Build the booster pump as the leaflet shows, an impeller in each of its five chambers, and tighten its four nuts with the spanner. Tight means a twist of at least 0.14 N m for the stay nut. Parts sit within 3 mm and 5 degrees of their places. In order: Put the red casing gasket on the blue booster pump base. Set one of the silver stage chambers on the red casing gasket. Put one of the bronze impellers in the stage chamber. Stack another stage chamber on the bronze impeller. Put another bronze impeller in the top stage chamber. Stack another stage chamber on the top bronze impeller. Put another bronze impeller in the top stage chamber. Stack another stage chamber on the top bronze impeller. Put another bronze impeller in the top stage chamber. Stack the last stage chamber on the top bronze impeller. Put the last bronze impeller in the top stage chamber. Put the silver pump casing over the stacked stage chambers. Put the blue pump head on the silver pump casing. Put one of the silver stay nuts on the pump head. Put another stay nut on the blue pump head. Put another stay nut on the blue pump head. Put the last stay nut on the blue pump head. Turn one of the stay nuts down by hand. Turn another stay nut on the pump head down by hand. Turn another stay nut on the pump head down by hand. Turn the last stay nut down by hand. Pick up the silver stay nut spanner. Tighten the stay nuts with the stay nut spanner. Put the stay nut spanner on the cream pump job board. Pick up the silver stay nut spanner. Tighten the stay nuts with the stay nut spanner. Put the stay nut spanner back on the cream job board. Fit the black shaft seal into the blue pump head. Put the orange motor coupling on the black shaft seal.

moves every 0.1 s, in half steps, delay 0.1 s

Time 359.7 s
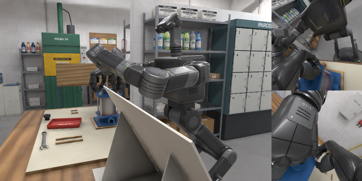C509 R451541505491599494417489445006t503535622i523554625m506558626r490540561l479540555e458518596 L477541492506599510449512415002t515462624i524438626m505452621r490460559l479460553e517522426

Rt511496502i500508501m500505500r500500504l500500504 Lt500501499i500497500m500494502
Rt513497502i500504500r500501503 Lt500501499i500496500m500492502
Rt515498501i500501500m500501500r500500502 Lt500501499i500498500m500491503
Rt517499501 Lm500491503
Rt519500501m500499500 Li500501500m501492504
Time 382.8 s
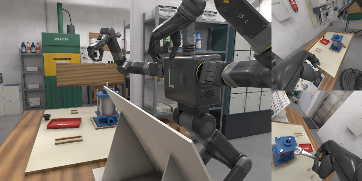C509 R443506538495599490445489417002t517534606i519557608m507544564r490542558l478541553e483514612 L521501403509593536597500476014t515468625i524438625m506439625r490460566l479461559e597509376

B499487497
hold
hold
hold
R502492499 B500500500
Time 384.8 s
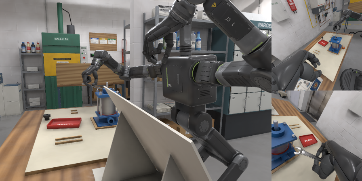C509 R435545534510598485428497431002t517534606i518557608m507544564r490542558l478541553e485529621 L518501409510593536597500475014t515468625i524438625m506439625r490460566l479461559e594509382

R488596485494512489500
R489596487495512491500
R492596488495512493500
R494592489496510495500
R507578485497506497500
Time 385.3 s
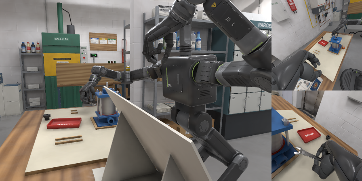C509 R432569531516597479420500439002t517534606i518557609m507544564r490542558l478541553e487537620 L518501409510593536597500475014t515468625i524438625m506439625r490460566l479461559e594509382

R518558479
R520536480
R516524484
hold
R503504497
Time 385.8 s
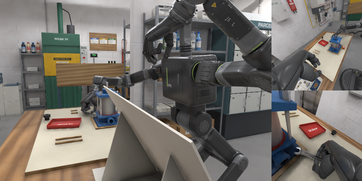C509 R435583526517596478419501442002t517534606i518557609m507544564r490542558l478541553e488543618 L518501409510593536597500475014t515468625i524438625m506439625r490460566l479461559e594509382

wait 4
Rt501502499
Rt500501499i500499499
Rt500499500i500501500
hold
Rt500497501i500502500
Rt500497500i500503500
Rt500495500i499507500m500500501r500500501l500500501
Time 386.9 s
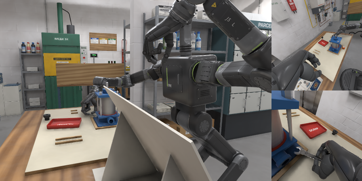C509 R435583526517596478419501442003t518533606i518558609m507544564r490542558l478541553e488543618 L518502409510593536597500475014t515468625i524438625m506439625r490460566l479461559e594509382

Rt500497500m500499505r500498503l500499504
Rt500499500i499504499m500499507r501498504l500499503
Ri500501499m500500506r500498504l500500503
Rm499500505r500499503l500500502
Rr500500502
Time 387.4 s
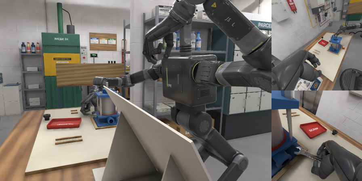C509 R435583526517596478419501442010t518529606i517565608m507543571r490540562l478540556e488543618 L518501409510593536597500475014t515468625i524438625m506439625r490460566l479461559e594509382

Rr500500502l500500501
Rr500500502l501500501
Rr500500502
hold
Rl500499501
hold
R501500504
Rl501499501
hold
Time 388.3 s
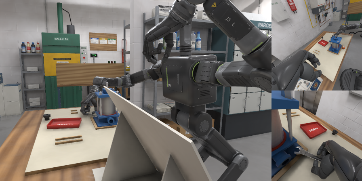C509 R435583526517596478419500442010t518529606i518565608m506543573r490540565l478539559e488543618 L518501409510593536597500475014t515468625i524438625m506439625r490460566l479461559e594509382

Rm500501501
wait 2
R500490500501500502500i500499500
R502482499504498505500
R507472495508496512500
R512470492510494518500e493484498
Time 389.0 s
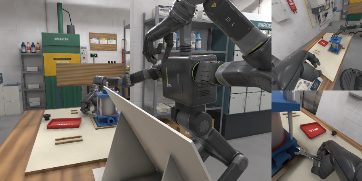C509 R435581526515597479419500441010t518529606i518565608m506544574r490540566l479539560e488543618 L518501409510593536597500475014t515468625i524438625m506439625r490460566l479461559e594509382

R513468489512494523500
R512468492514494522500
R511470494513494519500
R507472495508496512500
R504482499
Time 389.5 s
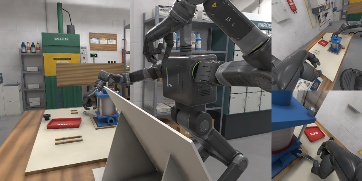C509 R437574524499599490423493437010t518529606i518565608m506544574r490540566l479539560e486540617 L519502409510593536597500475014t515468625i524438625m506439625r490460566l479461559e594509382

R501492502501500502500
R501498502
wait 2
Rt500499502i500501503m500500501
Rt500494509i499509511m500501509
Rt500480517i500523517m499514535
Rt500467516i503534513m498536547
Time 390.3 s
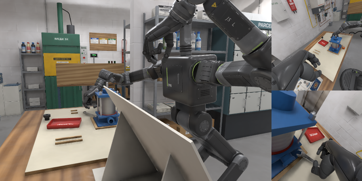C509 R437573524497600491423492436013t518528609i517567612m506544577r490540566l479539560e485539617 L518501409510593536597500475014t515468625i524438625m506439625r490460566l479461559e594509382

Rt498467508i506530505m501557539
Rt498478500i506514500m501543518
Rt498490498i504506499m502527502
Rt499496499m501512499
hold
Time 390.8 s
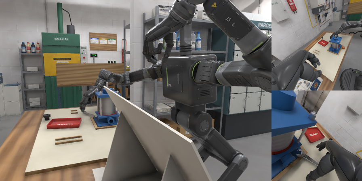C509 R437573524498600491423492436096t516490623i523603625m506598626r490540566l479539560e485539617 L518501409510593536597500475014t515468625i524438625m506439625r490460566l479461559e594509382

Rm500504500
Rt500509501i500493501m500493500
Rt500511501i500489501m500488500
Rt500512501i500486501m500488500
Rt500512500i500489500m500488500
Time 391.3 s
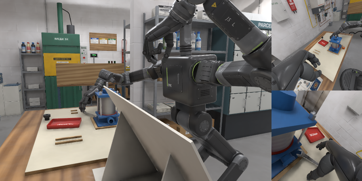C509 R437573524497600491423492436089t515495624i524599626m506599625r490540566l479539560e485539617 L518501409510593536597500475014t515468625i524438625m506439625r490460566l479461559e594509382

Rt500512500i500489500m500488500
Rt500513500i500489500m500488500
Rt500513500i500489500m500488500
Rt500511500i500489500m500488500
Rt500510500i500488500m500488500
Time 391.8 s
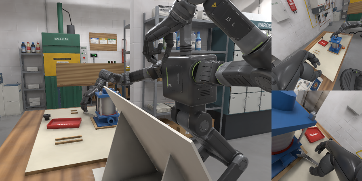C509 R437573524497600491423492436052t515513624i524581626m506580625r490540566l479539560e485539617 L518501409510593536597500475014t515468625i524438625m506439625r490460566l479461559e594509382

Rt500509500i500489500m500493500
Rt500508500i500494500m500494500
Rt500503500i500497500
Rt500500499i500498500m500499500
Rt500504499i500496499m500497499r500501499l500501499
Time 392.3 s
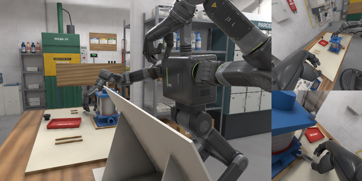C509 R437573524497600491423492436026t515526625i524567626m506568626r490540566l479539560e485539617 L518501409510593536597500475014t515468625i524438625m506439625r490460566l479461559e594509382

Rt500501500i500499500m500499500r500500501l500501500
Ri500501500r500500501
Rr500500501l500500501
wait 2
R500512500
R499524498
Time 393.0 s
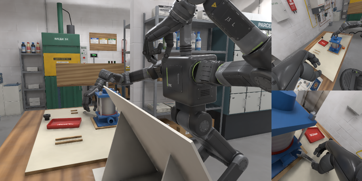C509 R437573524497600491423492436025t515527624i524566626m506566625r490540566l479539560e485539617 L518501409510593536597500475014t515468625i524438625m506439625r490460566l479461559e594509382

R501532497497500499500
R500528500
R501524502
R501518502
R500510500
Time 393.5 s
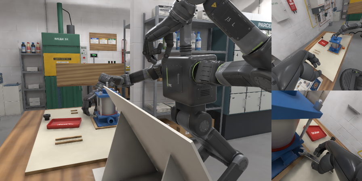C509 R437579523498599490423492436025t515527624i524567626m506566625r490540566l479539560e486542617 L518502409510593536597500475014t515468625i524438625m506439625r490460566l479461559e594509382

hold
Rt500501500
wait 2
Rt500505500i500494500m500495500
hold
Rt500505500i500494500m500494500
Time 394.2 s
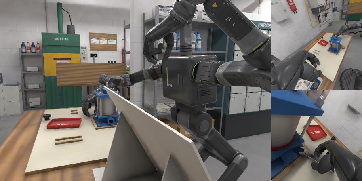C509 R437580523498599490423492437024t515527624i524566626m506565626r490540566l479539560e486542617 L519501409510593536597500475014t515468625i524438625m506439625r490460566l479461559e594509382

Rt500506500i500494500m500494500
Ri500494500m500494500
R501506502t500506500i500494500m500494500
Rt500502499i500498499
Rt500507498i499497498m500498498r500500499l500500499
